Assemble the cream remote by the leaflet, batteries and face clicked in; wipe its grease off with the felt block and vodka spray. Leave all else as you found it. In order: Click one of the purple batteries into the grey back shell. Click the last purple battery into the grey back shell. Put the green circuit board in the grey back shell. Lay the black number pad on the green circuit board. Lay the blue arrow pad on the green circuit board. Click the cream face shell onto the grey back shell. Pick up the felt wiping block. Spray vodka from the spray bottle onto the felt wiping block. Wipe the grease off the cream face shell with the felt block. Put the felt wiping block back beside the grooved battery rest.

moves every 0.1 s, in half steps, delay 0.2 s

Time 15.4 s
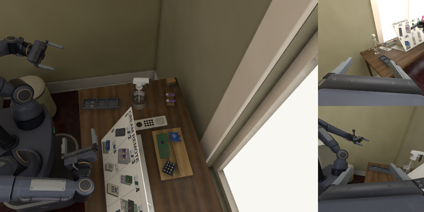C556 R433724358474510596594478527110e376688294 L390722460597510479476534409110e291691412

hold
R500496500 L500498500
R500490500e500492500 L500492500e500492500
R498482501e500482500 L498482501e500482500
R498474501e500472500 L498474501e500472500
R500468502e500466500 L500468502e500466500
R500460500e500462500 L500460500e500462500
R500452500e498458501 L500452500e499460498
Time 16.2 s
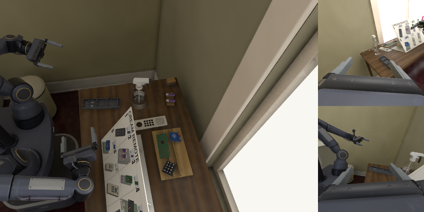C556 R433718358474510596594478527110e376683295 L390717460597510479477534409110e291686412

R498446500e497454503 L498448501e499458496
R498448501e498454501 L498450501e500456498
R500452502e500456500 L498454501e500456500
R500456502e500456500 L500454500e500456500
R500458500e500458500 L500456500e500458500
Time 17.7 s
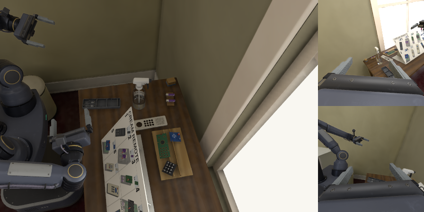C556 R433685358474510596594478527110e375649295 L390683460597510479476534409110e291653411

R500454502e500456500 L500454502e500456500
R498458501e500458500 L498460501e500458502
R500456500e500458500 L498458501e500458500
R500458500e500458500 L498458500e500456500
R500458502e500458500 L500458502e500456500
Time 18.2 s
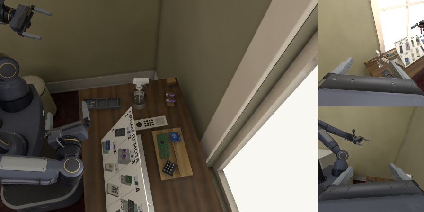C556 R433672358474510596594478527110e376638295 L390671460597510479476534409110e291642411

R498458501e500458500 L500458502e500458502
R498456501e498458500 L500456502e500458500
R498454500e500456500 L498454500e500458500
R500456500e500456500 L498458500e500456500
R500456502e500456500 L498458500e500456502
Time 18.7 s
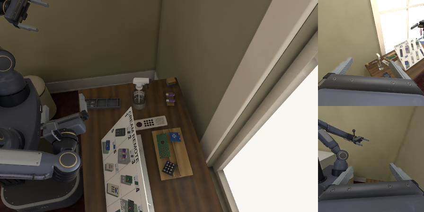C556 R433662358474510596594478527110e375627295 L390661460597510479476534409110e291631411

R500456502e500456500 L500456502e500456500
R498458501e500458500 L500458502e500456500
R498462500e500458498 L500462502e501456502
R498468501e503460495 L498470501e501454506
R500478502e503472497 L498480501e501468504
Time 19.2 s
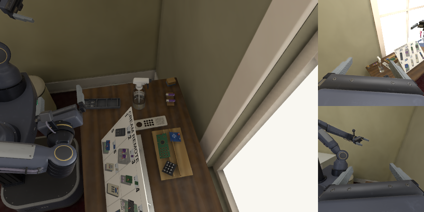C556 R433650358474510596594478527110e376616295 L390649460597510479477534409110e291620411

R500488502e502486499 L500488500e501484502
hold
hold
L498498501
hold
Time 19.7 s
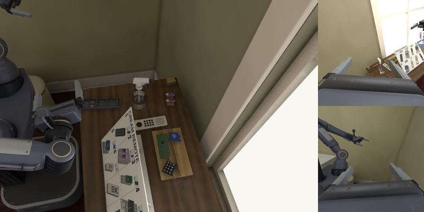C556 R433648358474510596594478527110e376612294 L390646460597510479476534409110e291615412

hold
B501499500
B504494500
B510486500
B516477500
B522470500
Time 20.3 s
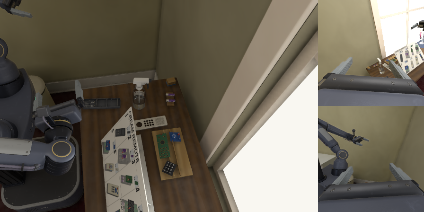C556 R436647355474510596594477527110e378612292 L392646458597510479477534409110e293615410

B526464500
B531458501
B535452501
B538447501
R503500497 B540445500
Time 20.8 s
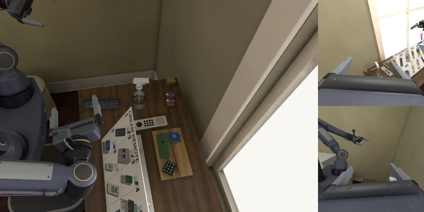C556 R456648338474510596594478527110e397612276 L412646440597510479477534409110e311615393

B541443500
B542442500
B542441501
B541442501
B540445500
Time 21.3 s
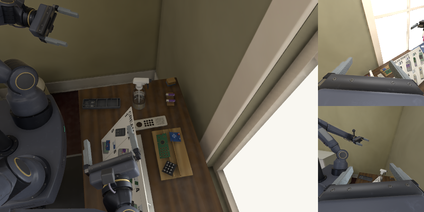C556 R481648315474510596594478527110e424612252 L437646417597510479477534409110e338615369

B537449500
B534453500
B530459501
B526464500
B521471500
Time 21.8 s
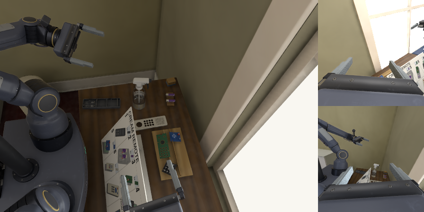C556 R505648294474510596594478528110e448612231 L461646396597510479477534409110e362615348

B515479500
B510487500
B504494500
hold
hold
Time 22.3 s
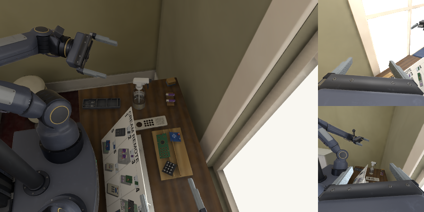C556 R514648286474510596593478528110e457612222 L471646388597511479477534409110e371615339

hold
hold
hold
hold
hold
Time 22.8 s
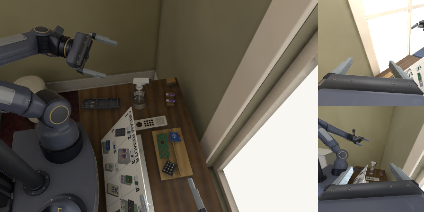C556 R513648286474510596593478528110e457612222 L470646388597510479477534409110e371615339

E509508
E532532
E565564
E595593
E609607
E603600
E575573
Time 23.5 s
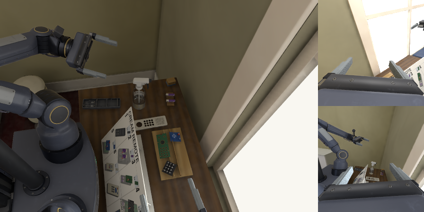C556 R513648286474510596593478528110e457612222 L470646388597510479477534409110e371615339

hold
hold
hold
hold
hold
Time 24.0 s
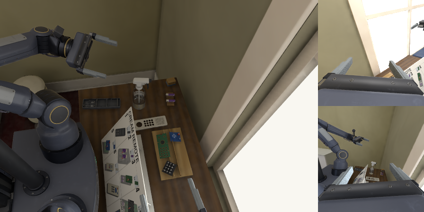C556 R513648286474510596593478528110e457612222 L470646388597510479477534409110e371615339

hold
L498500504500500500460
L499506517501498504460
L503514536500496508460
L506526563501492516500
L510538585500490521460
